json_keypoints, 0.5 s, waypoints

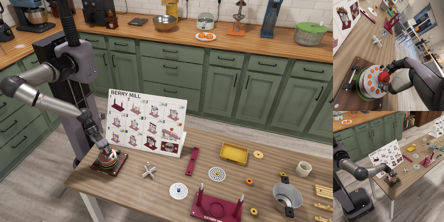R 454 -329 97, 0 0 -100, 94 -33 0, 27, tips 11 19 104, 20 59 105, 5 59 105, -8 37 47. Base. Camera 1037 -807 921, -36 68 -64, 89 46 -1
{"arm": {"points": [454.0, -329.8, 217.0, 431.8, -321.7, 97.0, 476.6, -337.3, 97.0], "thumb": [11.2, 18.9, 104.3], "index": [20.4, 58.8, 105.1], "middle": [5.3, 59.1, 105.3], "ring": [-8.3, 36.7, 46.6]}, "base": [0.0, 0.0, 0.000]}

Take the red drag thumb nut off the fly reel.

{"arm": {"points": [454.1, -330.5, 216.8, 440.8, -303.3, 96.8, 467.7, -357.4, 96.7], "thumb": [12.2, 12.3, 104.3], "index": [20.3, 65.2, 105.1], "middle": [5.4, 66.1, 105.3], "ring": [-8.2, 35.6, 50.7]}}
